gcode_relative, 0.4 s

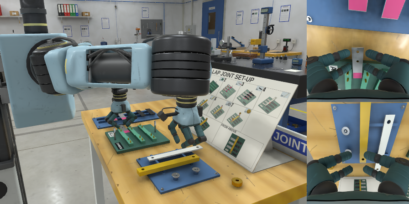R 406 -233 87, 0 0 -100, 9 100 0, 22, tips 19 -19 109, 19 19 109, -19 19 109, -19 -19 109. L 356 189 12, 0 0 -100, 100 -1 0, 28, tips 18 22 109, 19 -22 109, -19 -22 109, -19 22 109. Base. Camera 6 -778 425, 45 85 -28, 88 -48 -2

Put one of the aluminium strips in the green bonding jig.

T1 G91 G1 X0.0 Y0.0 Z0.0 A0.0 B0.0 C0.0 S21.8
T2 G91 G1 X-0.8 Y-0.3 Z-3.9 A0.0 B0.0 C0.0 S13.9
T2 M100 (thumb) 0.0 -8.8 0.0
T2 M100 (index) 0.0 8.1 0.3
T2 M100 (middle) 0.0 8.3 -0.2
T2 M100 (ring) 0.0 -8.2 -0.2
